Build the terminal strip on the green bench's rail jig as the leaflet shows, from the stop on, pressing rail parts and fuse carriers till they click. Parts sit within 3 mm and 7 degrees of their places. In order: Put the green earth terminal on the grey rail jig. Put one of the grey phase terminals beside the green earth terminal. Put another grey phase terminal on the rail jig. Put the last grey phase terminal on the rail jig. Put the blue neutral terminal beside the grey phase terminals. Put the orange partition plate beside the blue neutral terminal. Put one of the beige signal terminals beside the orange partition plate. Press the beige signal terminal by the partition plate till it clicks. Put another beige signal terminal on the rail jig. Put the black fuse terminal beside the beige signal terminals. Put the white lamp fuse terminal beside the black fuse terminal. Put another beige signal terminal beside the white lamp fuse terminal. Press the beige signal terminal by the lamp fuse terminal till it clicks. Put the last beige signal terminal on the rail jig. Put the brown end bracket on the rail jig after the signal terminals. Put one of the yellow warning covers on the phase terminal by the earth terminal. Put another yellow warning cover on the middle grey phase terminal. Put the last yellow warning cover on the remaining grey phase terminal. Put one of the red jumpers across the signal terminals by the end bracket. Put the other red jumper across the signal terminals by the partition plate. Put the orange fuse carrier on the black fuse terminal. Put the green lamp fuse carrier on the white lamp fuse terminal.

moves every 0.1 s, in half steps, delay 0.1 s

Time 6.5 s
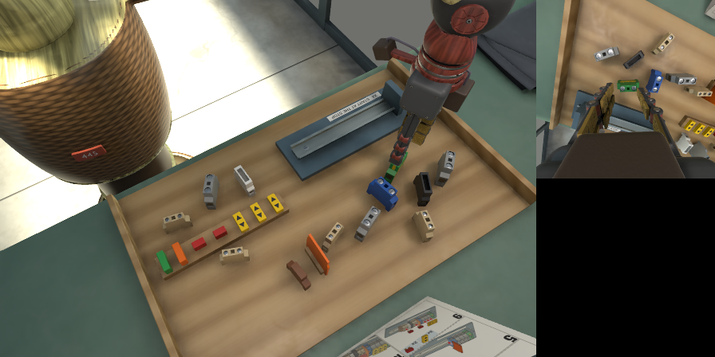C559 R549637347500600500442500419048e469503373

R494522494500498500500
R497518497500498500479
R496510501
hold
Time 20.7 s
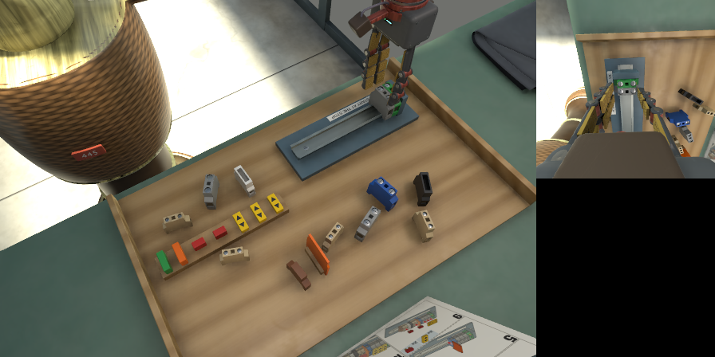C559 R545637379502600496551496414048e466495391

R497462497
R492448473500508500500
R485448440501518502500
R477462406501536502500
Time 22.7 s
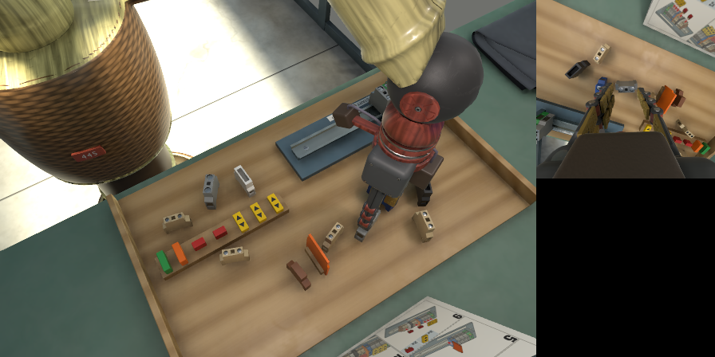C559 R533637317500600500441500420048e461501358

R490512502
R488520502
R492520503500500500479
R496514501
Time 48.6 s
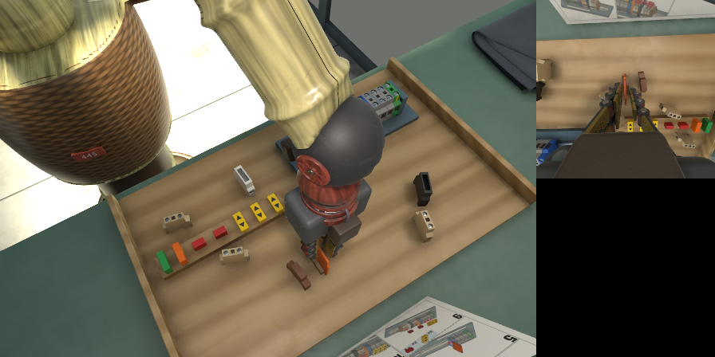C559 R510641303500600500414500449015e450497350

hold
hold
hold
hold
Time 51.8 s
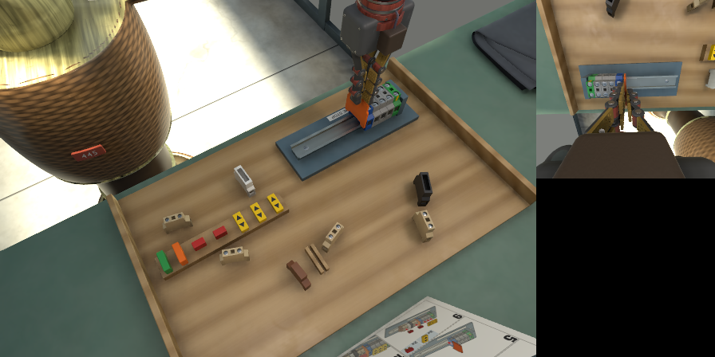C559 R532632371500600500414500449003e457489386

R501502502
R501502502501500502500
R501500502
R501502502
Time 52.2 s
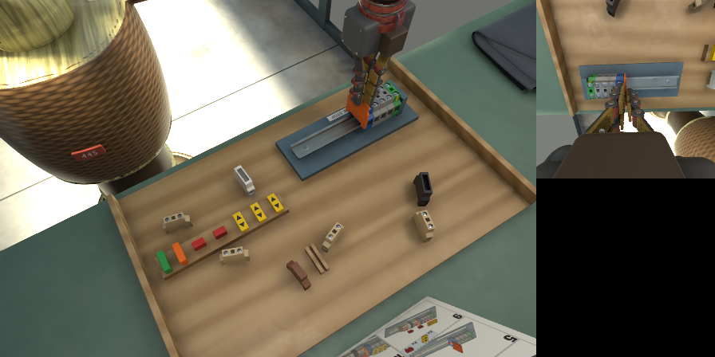C559 R533633371499600500414500449003e458490386

R498504501
R498508501
R498508501
R496508501
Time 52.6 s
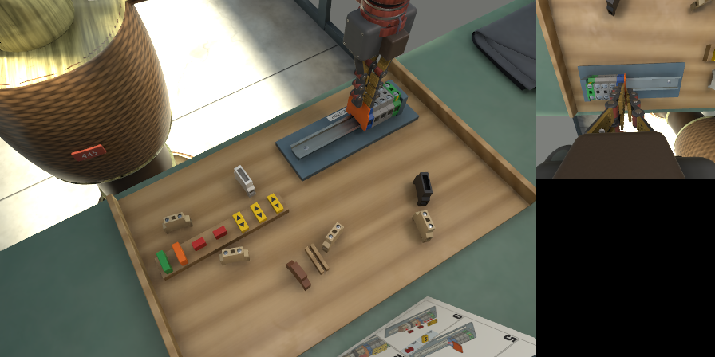C559 R533635371499600500414499449003e460491386

R494506502
R494508502
R492512503
R492518503
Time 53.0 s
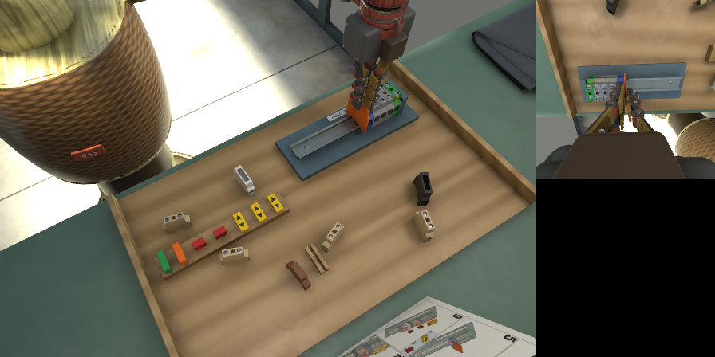C559 R533636371500600500414500449003e460491386

R492522503
R490524502
R490528502
hold
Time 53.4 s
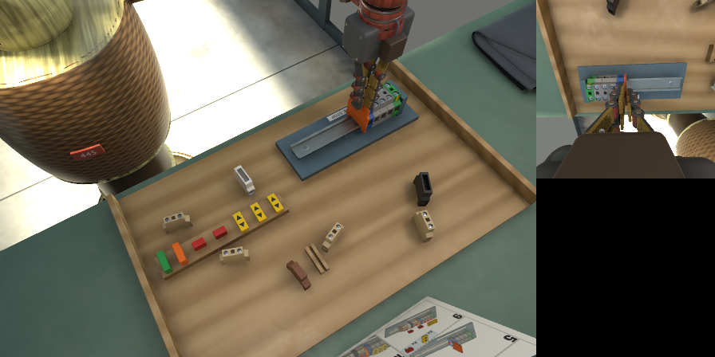C559 R533636371500600500414500449003e460492386

R498498501
hold
R498498501500500500500
hold
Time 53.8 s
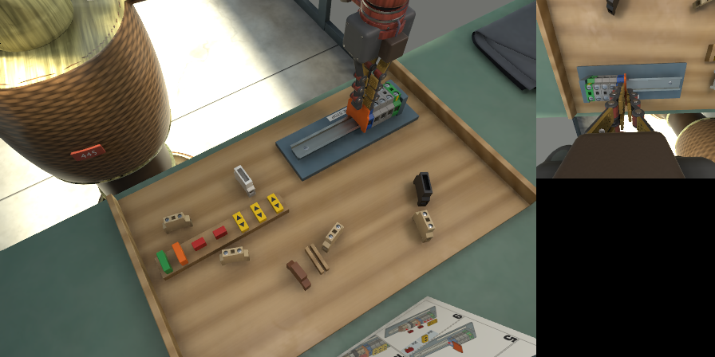C559 R533636371499600499414499449003e460492386

hold
hold
R496496501
hold
hold
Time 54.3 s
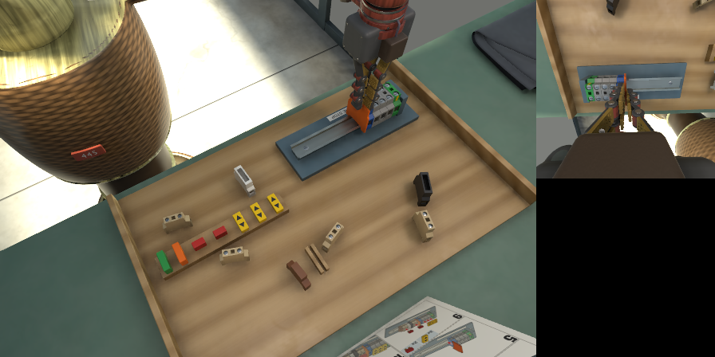C559 R533636371500600500414499449003e460492386

hold
R496496501500500500510
hold
hold
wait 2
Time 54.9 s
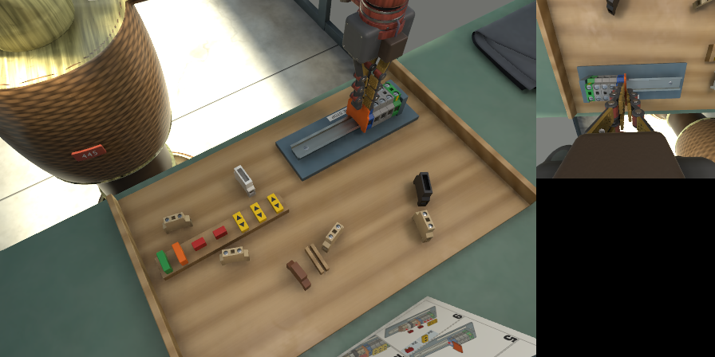C559 R533636371500600500414499449004e460491386

hold
R498496501
hold
R497488499
R499468496
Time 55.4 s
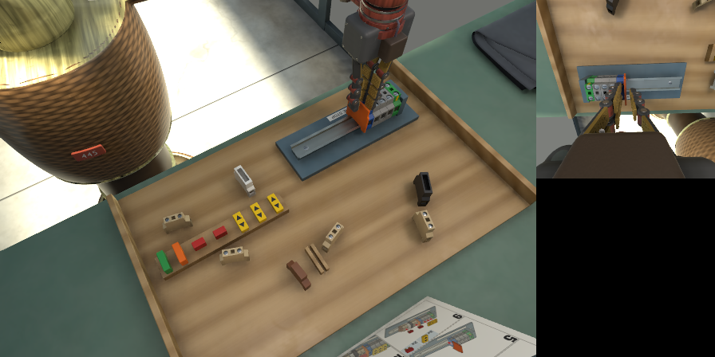C559 R533636371500600500414499449016e460491386

R505450483500494500528
R515446452500484500500
R527456420500466500500
R536476393500446500500
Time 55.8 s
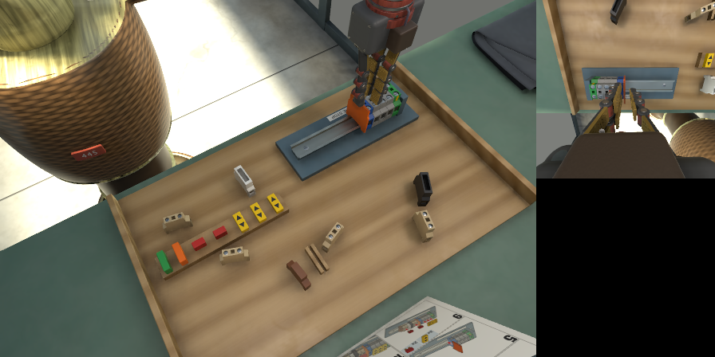C559 R535628367500600500417499444016e457488384

R541492383500430500500
R540500386499422498500
R539502390497420499500
R535508392497418499500
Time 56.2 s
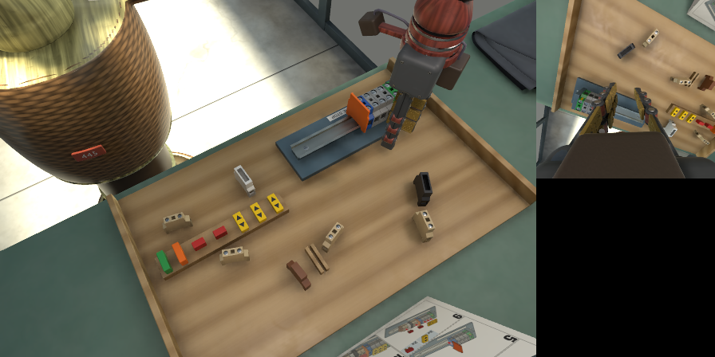C559 R544626343499600501451500413040e462495373

R535520396499422496500
R531542408499432496500
R522552431497446499500
R512550462497464499500
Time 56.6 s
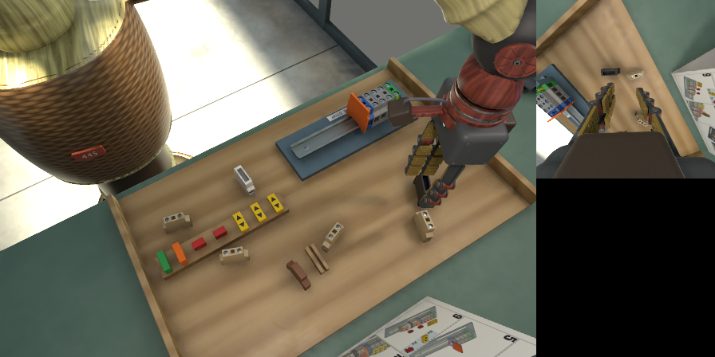C559 R552633319499600501509501400044e470512358

R504536488497478497500
R498516501
hold
hold
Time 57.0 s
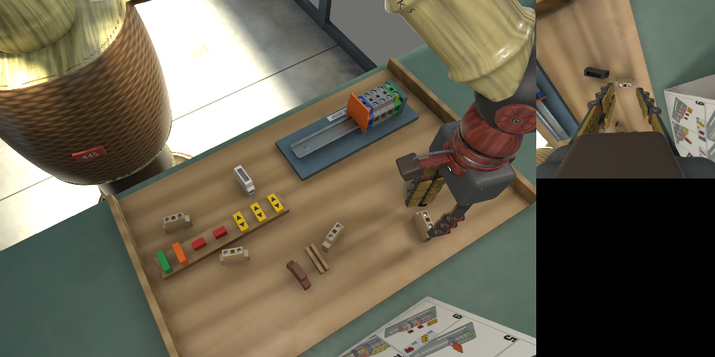C559 R554640315500600500523500403044e472516357

hold
hold
R496510501
R496524501500502500500
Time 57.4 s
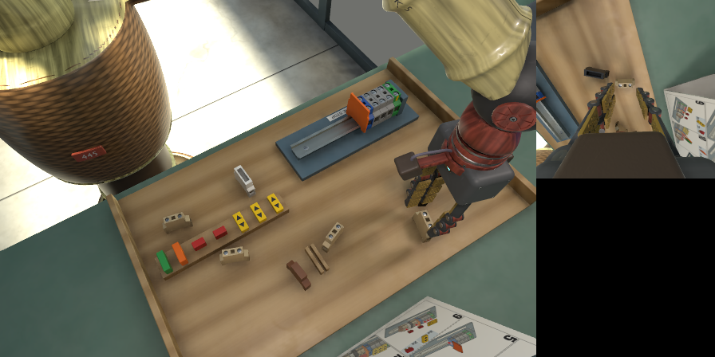C559 R553640315500600500523500403044e472516357

R496528501
R498520501500500500479
R497510503500500500500
R495502504
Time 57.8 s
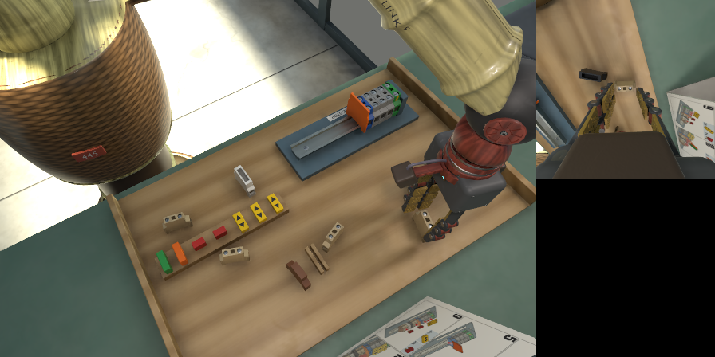C559 R553645315500600500522500403044e473519356

hold
R496496501
hold
hold
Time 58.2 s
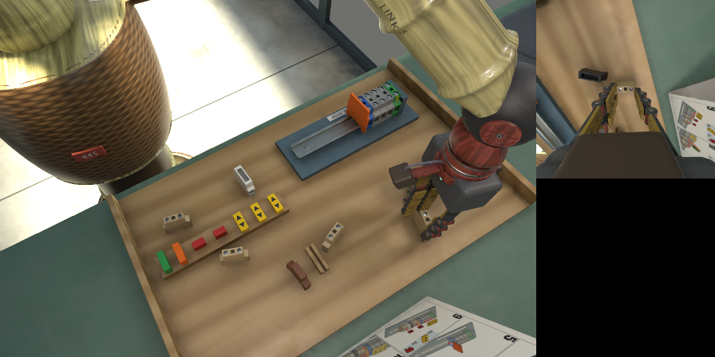C559 R553646316500600500522500402034e473519356

hold
hold
R496474501
R495448504
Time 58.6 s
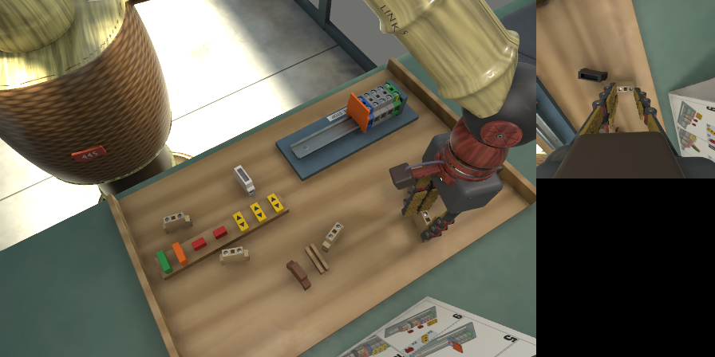C559 R553646316500600500522500402033e473519356

R488420519
R475414543500496500500
R459434574500488500500
R444466599501480502500
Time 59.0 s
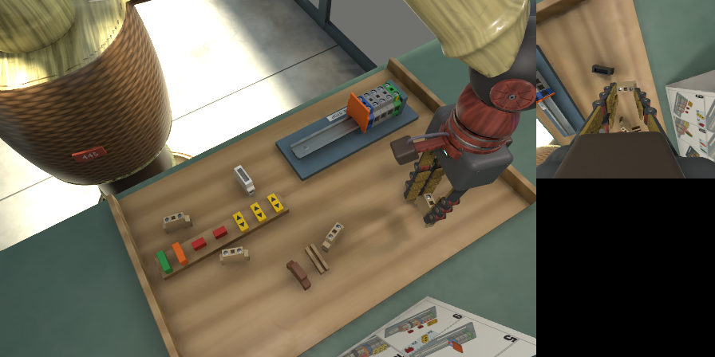C559 R550631321501600499524499403033e466504363

R434490613501476502500
R435496615501474502500
R436502617503474501500
R437506614503476501500
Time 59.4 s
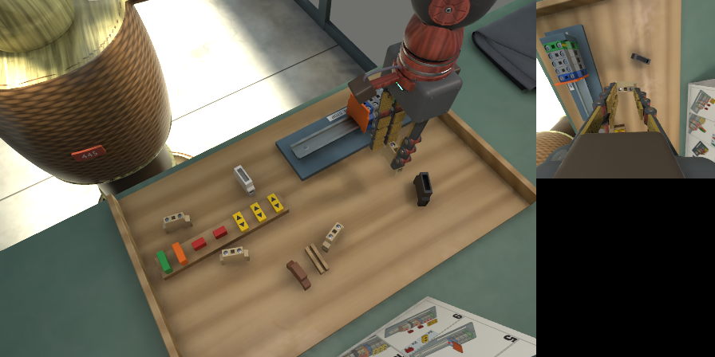C559 R539629342501600499539499408033e460494372

R446516604501482502500
R460524589501490502500
R479532561
R495530534
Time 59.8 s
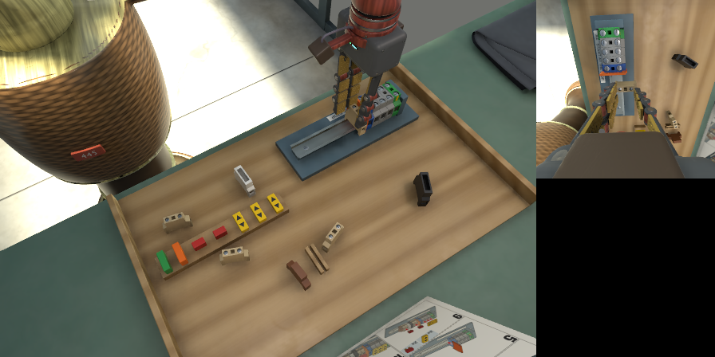C559 R528632364500600499551499414033e455488383

R498520513
hold
hold
hold
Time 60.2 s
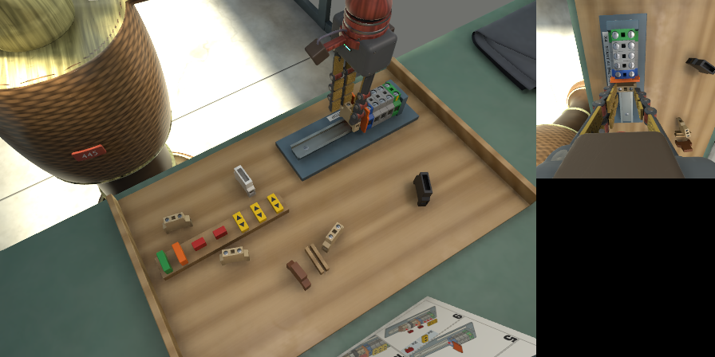C559 R527637368499600500551500414033e457490384

R499496503
R501500504
R503504503
R501506504
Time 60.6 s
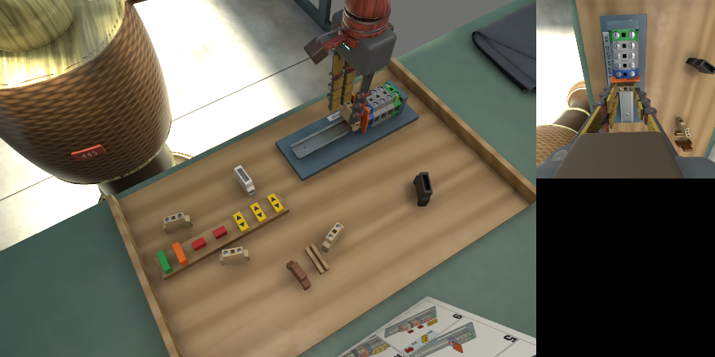C559 R527637368500600500551500414033e457490384

R499506503
R496506501
R496506499
R496506501
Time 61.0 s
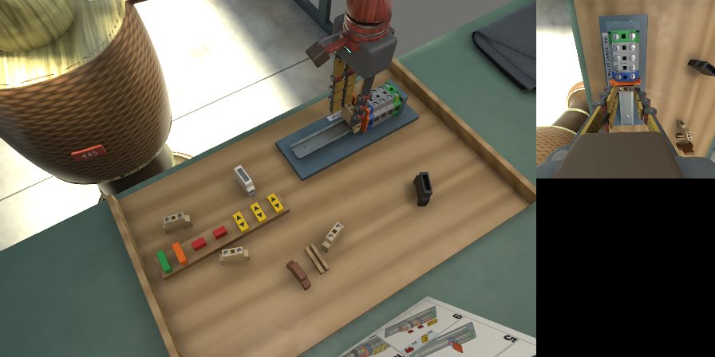C559 R528639368500600500551500414033e458491384

R496506501
R494506502
R498496501
R498496501500500500500
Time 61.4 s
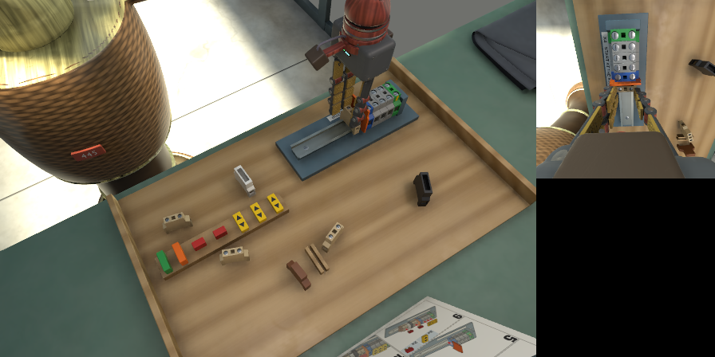C559 R528640368500600500551500414033e459492384

hold
hold
hold
hold
R496496501500500500510
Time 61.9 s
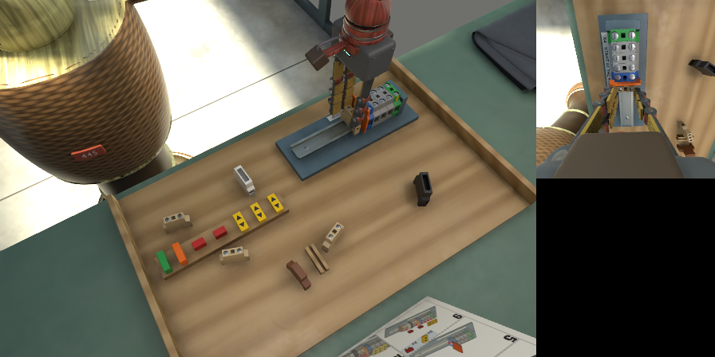C559 R528640368500600500551500414033e459492384

hold
hold
hold
hold
hold
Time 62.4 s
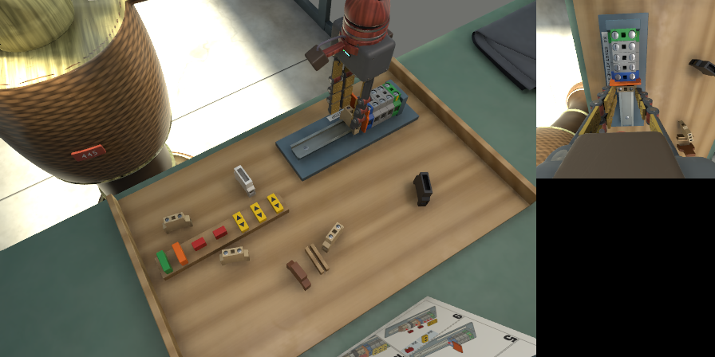C559 R528640368500600500551500414042e459492384

R496494501
R490494497
R482496492
R476498487
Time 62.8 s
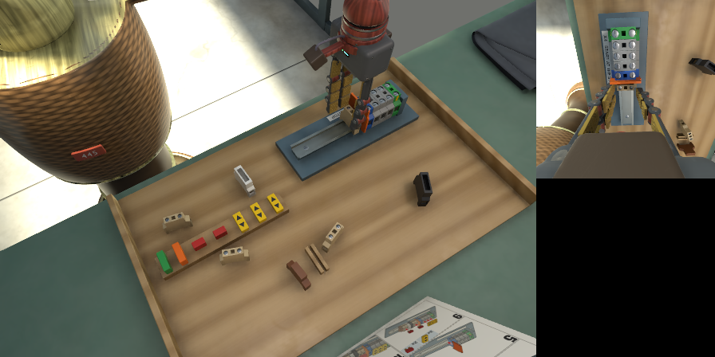C559 R527640368500600500551500414043e458491384

R476498487
R487508488
R498520490
R502516493
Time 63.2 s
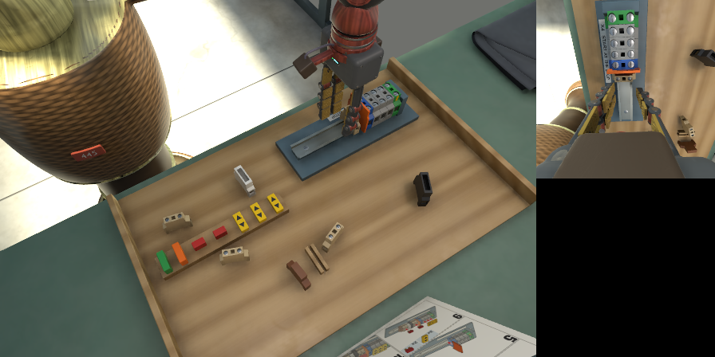C559 R523642365500600500551500414043e457491382

R499504498
hold
R496496501500500500460
R498496501500500500460
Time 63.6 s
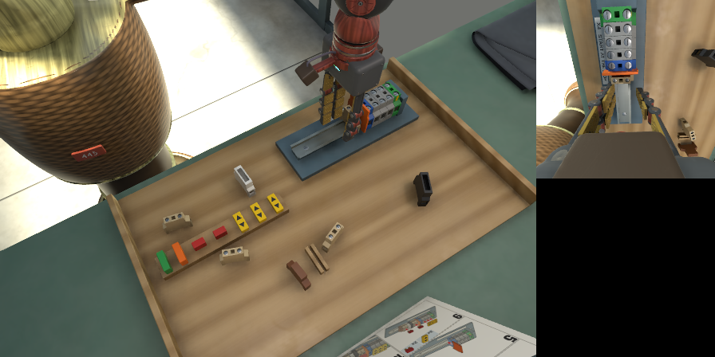C559 R524643364500600500551500414043e458493382

R498496501500500500460
hold
hold
R496496501500500500463
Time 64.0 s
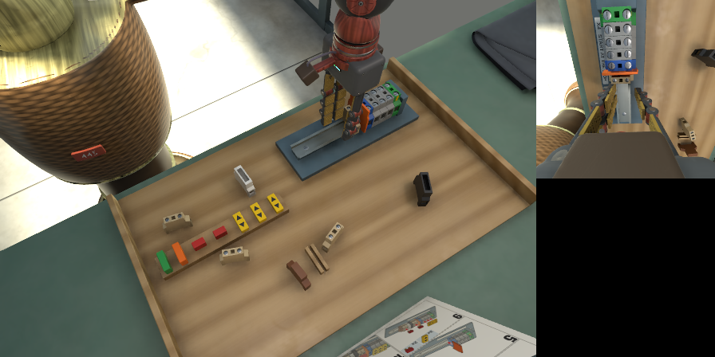C559 R524643364500600500551500414034e458493381

hold
R498498501
hold
hold
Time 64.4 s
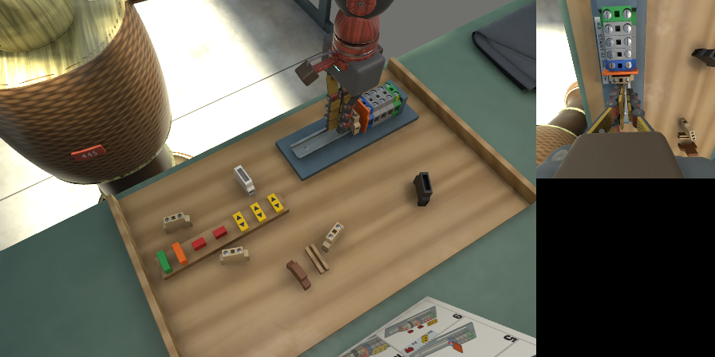C559 R524643364500600500551501414000e458493381

R499496503
R502494506
R506496506
R509496507
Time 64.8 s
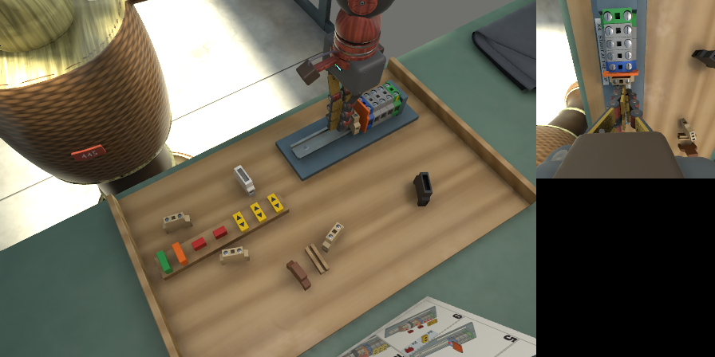C559 R525643365500600500551501414000e459493382

R509496507
hold
R499494503
R496484499499500498500
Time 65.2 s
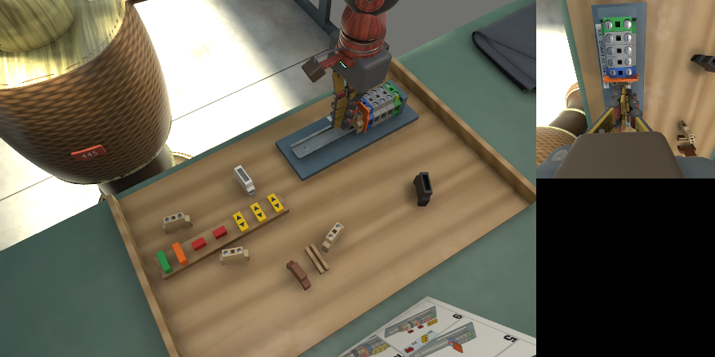C559 R526643365499600500551501414000e459494382

R494472500
R494464500
R497464503
R507480508
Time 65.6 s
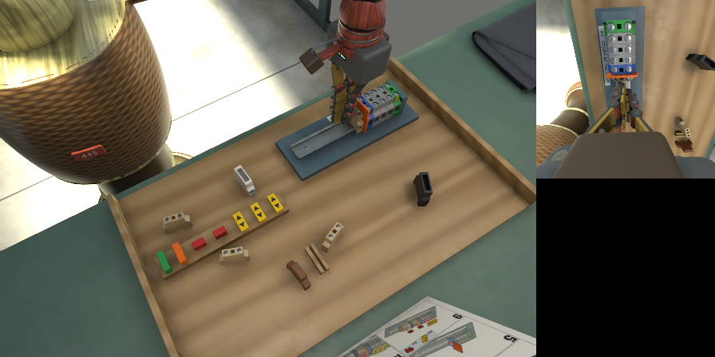C559 R526638365500600500551500414000e457490383

R516496514
R512504510
hold
hold
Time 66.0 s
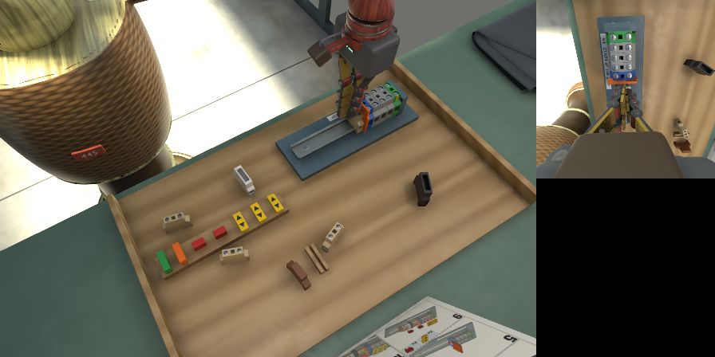C559 R529637367500600500551500414000e458491384

hold
hold
hold
R499500503
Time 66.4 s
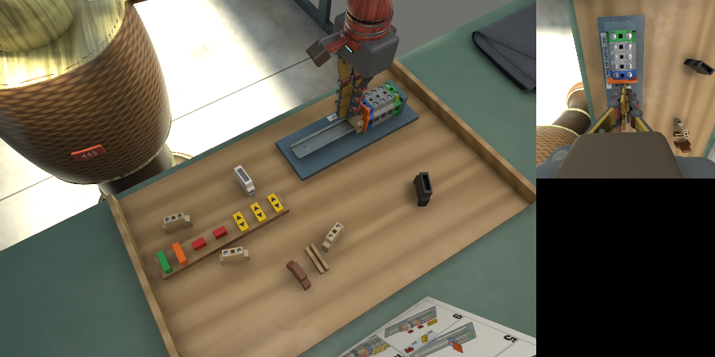C559 R528637367500600500551500414000e457490384

R498502501
R496506501
R496506501
R494506502
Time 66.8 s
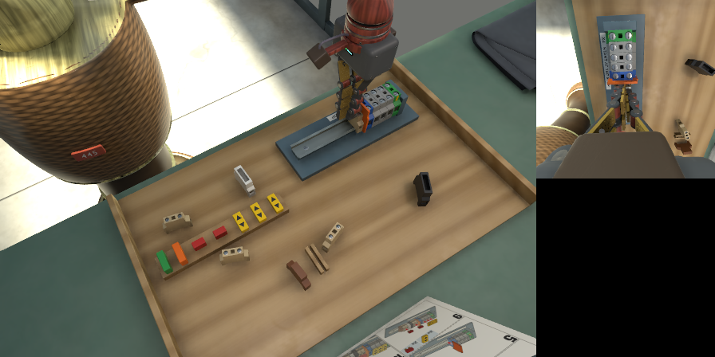C559 R528639367500600500551500414000e458491384

R494510502
R494514502
R492518503
R492524503
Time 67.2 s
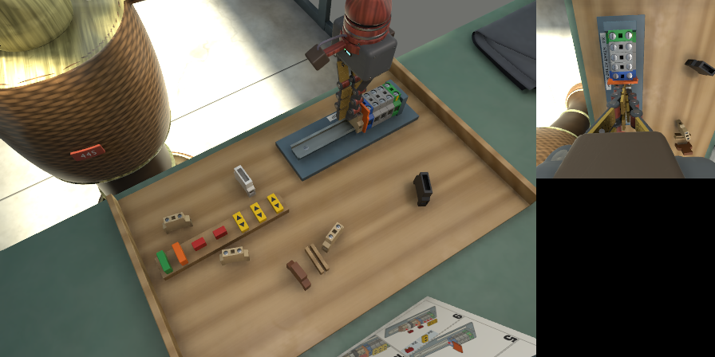C559 R528639367501600500551500414000e458491384

R491526503
R491528503
R498498501499500503500
hold
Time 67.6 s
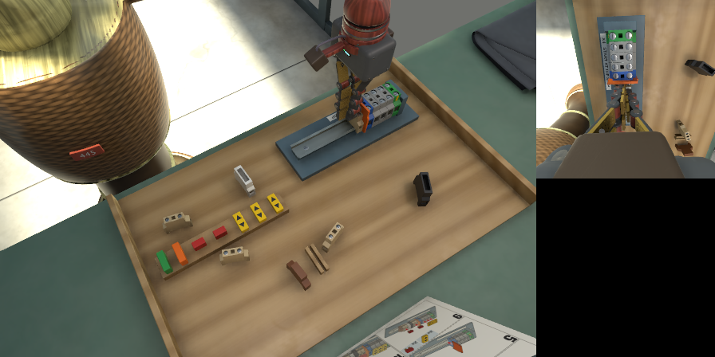C559 R528639367502600501551500414000e458492383

hold
hold
hold
hold
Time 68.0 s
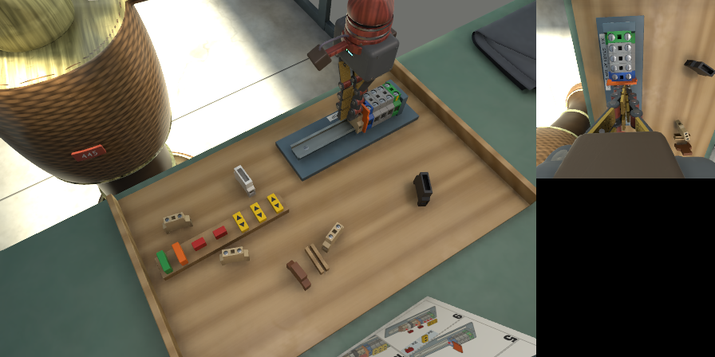C559 R529639367501600500551500414000e458491384

R489494483
R485490459499504503500
R480490426501522502500
R477490406500542500500
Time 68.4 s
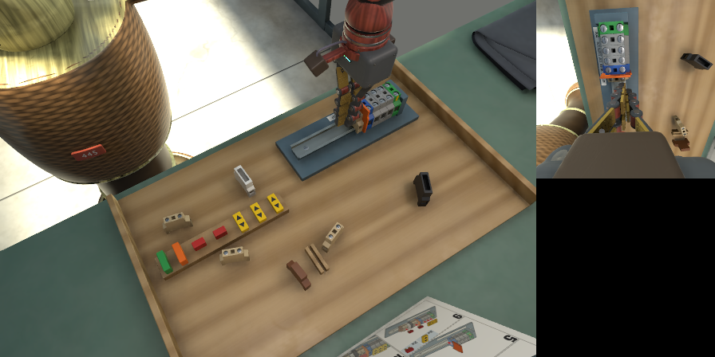C559 R527638361500600500548500412000e457491382

R474494403500558500500
R475494413498564501540
R479496425498564501540
R481496430498562501540
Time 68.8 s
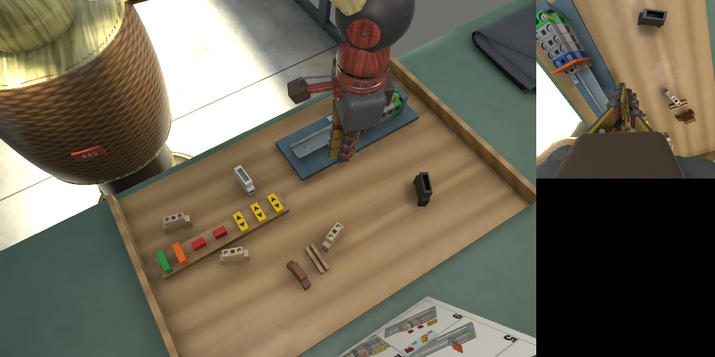C559 R522638341500600501508501400000e455492371

R480496426500564500540
R479498418500568500540
R478500416498566501535
R478502421498556501500
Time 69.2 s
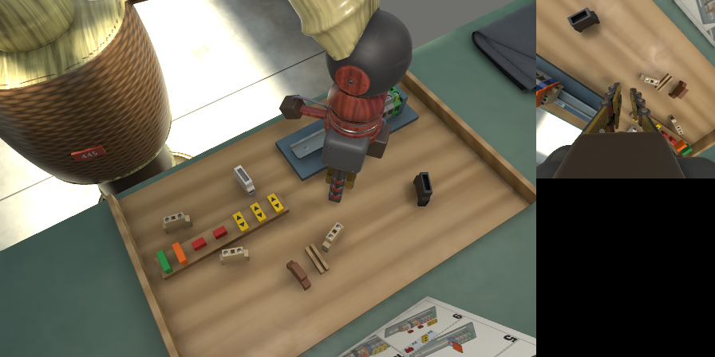C559 R519638325500600501461501408022e453493363

R483504440498540501500
R488506462497524499500
R494504483497512499500
hold
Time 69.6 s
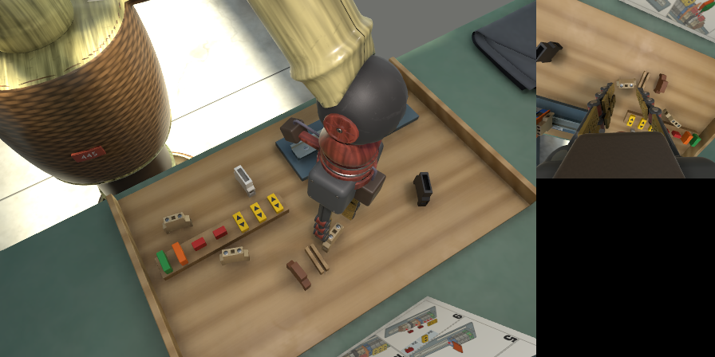C559 R516640313500600500438500422044e452496356

hold
hold
R498508501500498500500
R498518501
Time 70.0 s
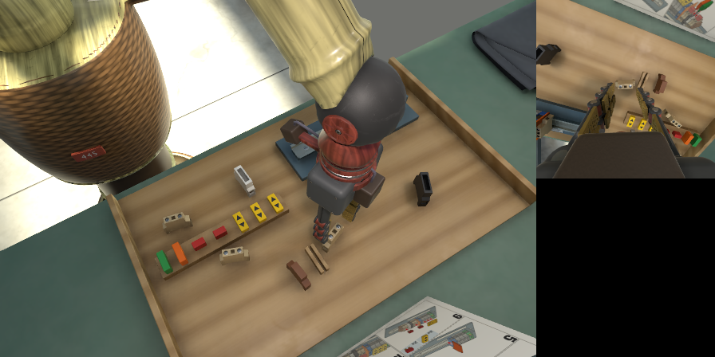C559 R516640313500600500437500422044e452496356

R498522501500498500500
R498514501500498500479
R497506503
R497502503
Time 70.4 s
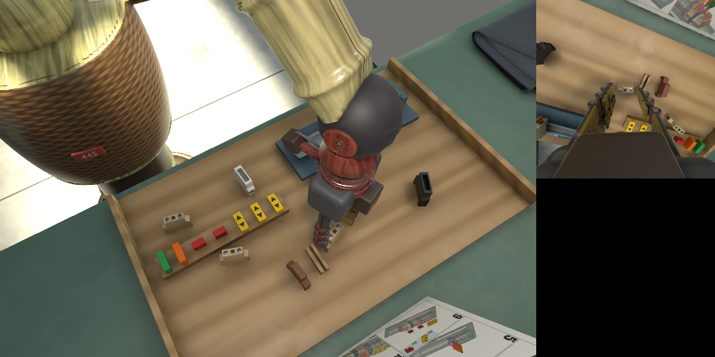C559 R516644313500600500439500421044e454499354

hold
hold
hold
hold
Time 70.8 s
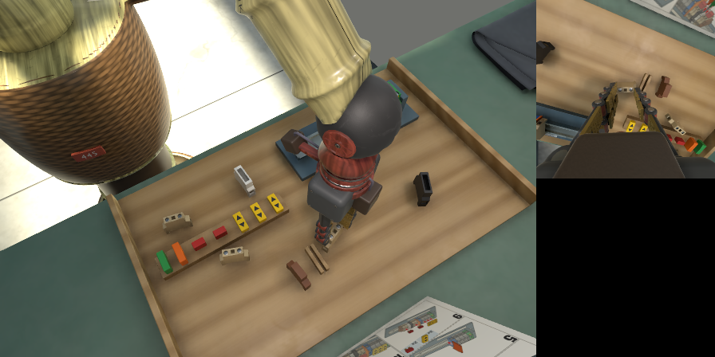C559 R516645313500600500439500421034e454500354

hold
R499472503
R500448511500498500500
R501424533500492500500
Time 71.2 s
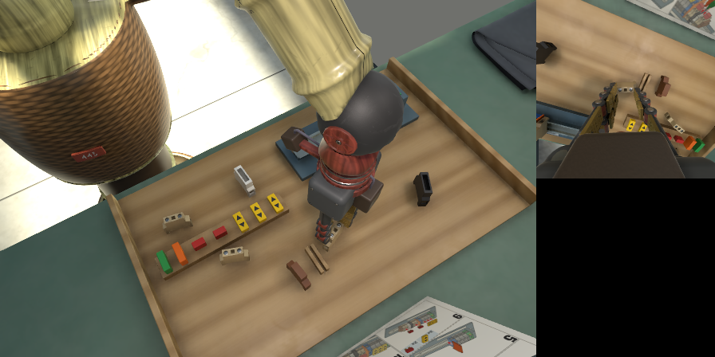C559 R516642313500600500439500421033e454499355

R505422560500482500500
R510438579498458501500
R511466590499438503500
R510486588499428503500
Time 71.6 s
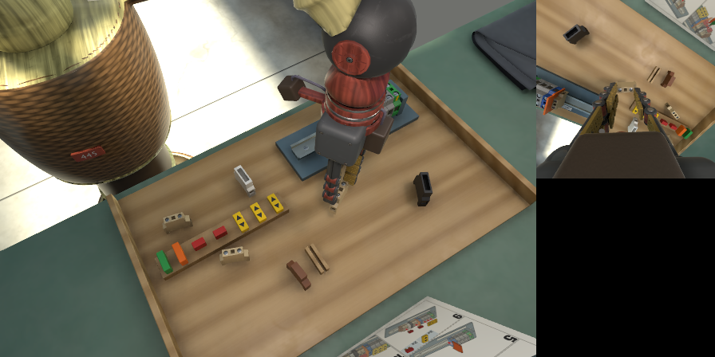C559 R518628326500600499458499409033e449488364

R510494581498426501500
R510496579497426499500
R508498582497426499500
R511500590499428498500
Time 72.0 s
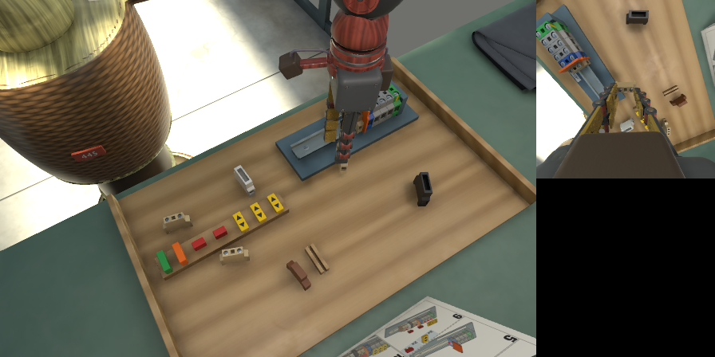C559 R521628344500600496511496401033e449485374

R513508595499432498500
R517518589499454498500
R517526577500478500500
R514528550
